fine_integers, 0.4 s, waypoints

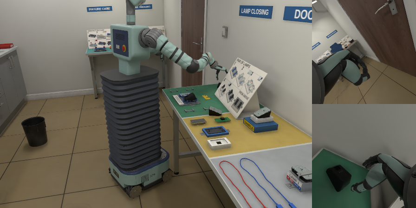R 572 -366 84, 15 -5 -99, 68 -72 14, 64, tips 13 1 104, 18 78 106, 3 78 105. L 515 320 118, 33 5 -94, -64 -72 -27, 0, tips 14 -33 90, 17 -42 91, 6 -37 57. Base. Camera -877 -1592 652, 52 77 -38, 82 -57 -4
57150,-36640,8432,28107,11292,1867,6448,1281,74,10444,1803,7779,10558,327,7786,10509,51530,32022,11826,-27237,10867,-4381,0,1433,-3285,9022,1657,-4207,9099,574,-3712,5690,0,0,0

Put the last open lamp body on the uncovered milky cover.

59749,-33707,7069,30817,6312,-11,6538,1296,-3,10443,1801,7760,10560,329,7869,10503,51543,32083,11795,-27238,10873,-4389,0,1473,-3379,8885,1648,-4036,9033,570,-3727,5643,-1,-2,1
